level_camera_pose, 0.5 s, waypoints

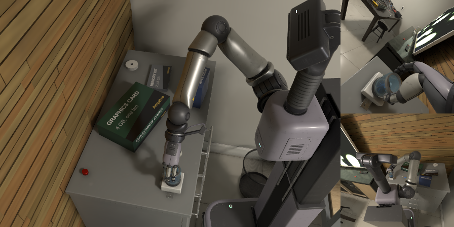R 17 951 557, 0 100 0, -27 0 -96, 58, tips 11 5 104, 20 74 105, 5 76 105, -8 36 47. Base. Camera 1048, 0 76 65, 100 -1 0
R504738389500600500473500404058t500500500i500500500m500500500r500500500 B500500500

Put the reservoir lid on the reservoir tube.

R499728418500600501564500423071t501493500i500507500m500505500r500498507
